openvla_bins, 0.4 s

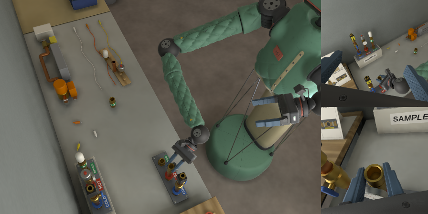R 49 284 1416, -65 75 10, -69 -64 34, 30. L 330 19 1021, -95 15 29, 15 -58 80, 110. Base. Camera 1523, 6 -51 -86

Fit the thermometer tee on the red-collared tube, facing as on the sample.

129 128 127 127 128 128 138 129 127 128 128 128 128 255 128 128 128
